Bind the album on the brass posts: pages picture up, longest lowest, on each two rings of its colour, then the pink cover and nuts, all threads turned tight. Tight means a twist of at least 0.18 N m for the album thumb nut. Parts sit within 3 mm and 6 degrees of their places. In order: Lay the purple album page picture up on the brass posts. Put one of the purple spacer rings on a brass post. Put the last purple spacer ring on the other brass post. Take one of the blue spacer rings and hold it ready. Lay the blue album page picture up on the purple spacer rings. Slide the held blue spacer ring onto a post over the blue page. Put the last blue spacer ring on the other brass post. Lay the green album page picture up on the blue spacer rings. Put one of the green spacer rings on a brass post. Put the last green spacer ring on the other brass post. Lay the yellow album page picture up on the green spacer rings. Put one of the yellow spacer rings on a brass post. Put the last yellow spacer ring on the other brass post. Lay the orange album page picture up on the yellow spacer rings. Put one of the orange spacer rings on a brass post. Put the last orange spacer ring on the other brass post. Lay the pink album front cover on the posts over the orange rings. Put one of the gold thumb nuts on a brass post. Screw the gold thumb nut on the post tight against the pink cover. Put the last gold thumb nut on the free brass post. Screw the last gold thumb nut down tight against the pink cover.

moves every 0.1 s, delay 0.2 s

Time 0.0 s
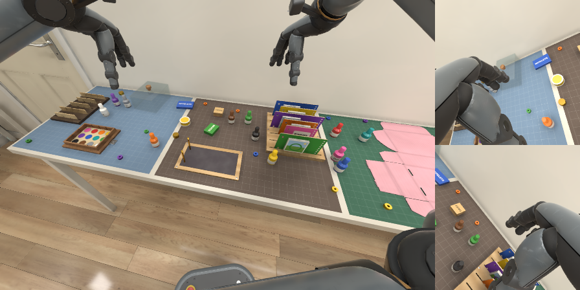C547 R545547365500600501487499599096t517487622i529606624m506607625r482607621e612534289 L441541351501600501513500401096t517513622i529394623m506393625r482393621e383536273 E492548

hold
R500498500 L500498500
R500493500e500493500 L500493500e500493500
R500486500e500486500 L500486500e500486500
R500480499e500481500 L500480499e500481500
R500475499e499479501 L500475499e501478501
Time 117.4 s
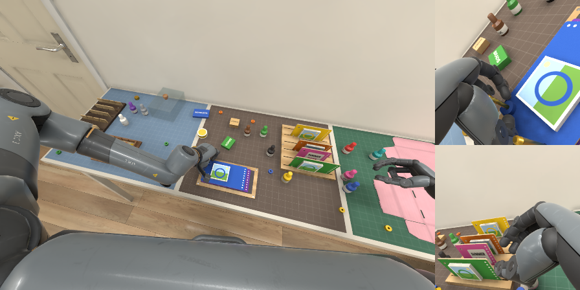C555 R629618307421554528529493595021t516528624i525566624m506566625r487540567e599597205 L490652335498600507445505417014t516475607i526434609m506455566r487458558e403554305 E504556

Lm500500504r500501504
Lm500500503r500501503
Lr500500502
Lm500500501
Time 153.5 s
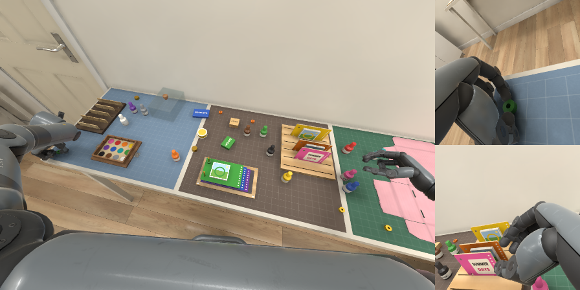C555 R623618314423554533535492594021t517528624i525566625m506566624r487540567e606587200 L318657348500600501596500529007t517471607i525440608m506456575r487460566e390564291 E504556

Lm500500497r500500497
Lm500500497r500500497
Lm500500497
Lm500500497r500500497
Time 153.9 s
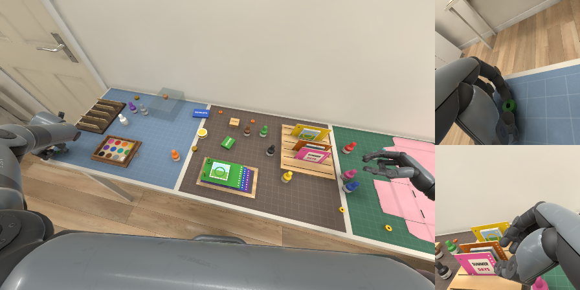C555 R623618314423554533535492594021t517528624i525566625m506566624r487540567e606587200 L318657348500600501596500529005t517470607i525440608m506456571r487460563e390564291 E504556

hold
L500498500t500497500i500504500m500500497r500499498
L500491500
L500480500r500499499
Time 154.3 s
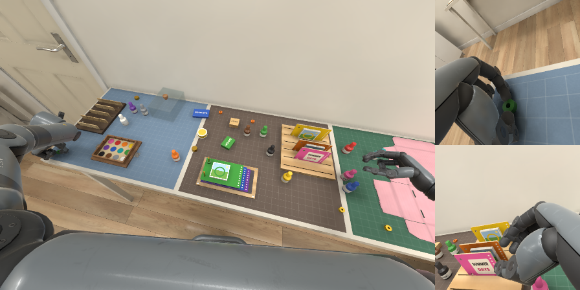C555 R623618314423554533535492594021t517528624i525566625m506566624r487540567e606587200 L319657348500600501596500529005t517470607i525440608m506456568r487459559e390564291 E504556

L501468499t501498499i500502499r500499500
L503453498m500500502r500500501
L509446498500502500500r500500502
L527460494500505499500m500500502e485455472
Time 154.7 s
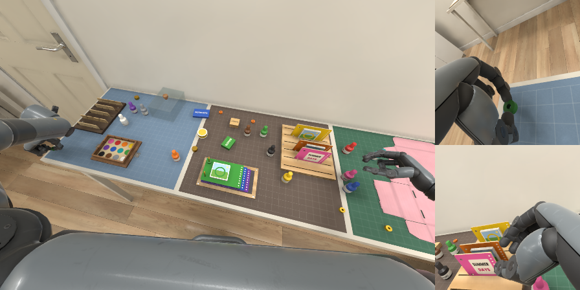C555 R623618314423554533535492594021t517528624i525566625m506566624r487540567e606587200 L319647348500600500596500529005t517470607i525441609m506456566r487458559e386555288 E504556

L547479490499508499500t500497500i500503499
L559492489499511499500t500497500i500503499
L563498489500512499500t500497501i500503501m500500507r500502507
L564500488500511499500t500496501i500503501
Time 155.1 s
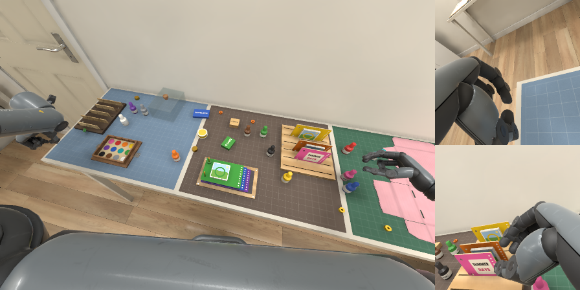C555 R623619314423554533535492594021t517528624i525566625m506566624r487540567e606587200 L333633345500600500598500520001t518468607i525444608m506456568r487458560e379537277 E504556

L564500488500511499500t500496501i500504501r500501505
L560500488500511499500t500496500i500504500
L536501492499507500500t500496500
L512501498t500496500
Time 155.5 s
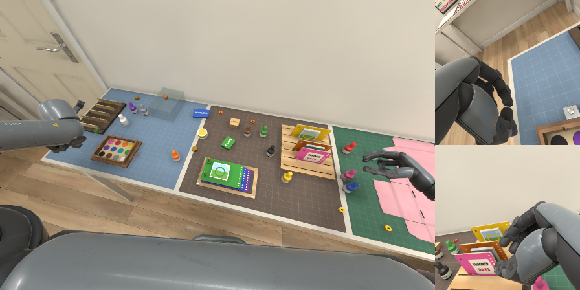C555 R623619314423554533535492594021t517528624i525566625m506566624r487540567e606587200 L357632341500600501600500505000t518464608i524447609m506456574r487460567e377532267 E504556

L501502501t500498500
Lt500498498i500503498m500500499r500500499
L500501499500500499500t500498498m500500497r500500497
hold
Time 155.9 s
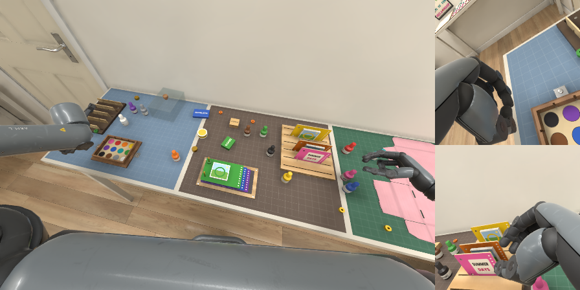C555 R623619314423554533535492594021t517528624i525566625m506566624r487540567e606587200 L366632339499600500600501499000t517461608i524449609m506456575r487460567e377531266 E504556

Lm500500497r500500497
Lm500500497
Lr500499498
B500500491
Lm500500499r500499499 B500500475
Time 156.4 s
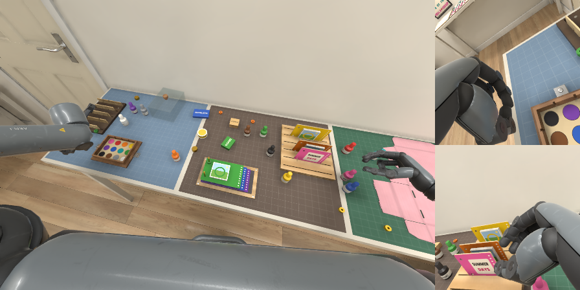C555 R623619314423554533535492594021t517528624i525566625m506566624r487540567e606587200 L366632339500600500600500499000t517461607i524450609m506456571r487460563e376531266 E504556

R501500499 L501499501 B500500456
L503499501r500500499 B500500447
R502501499 B500500451
B500500466
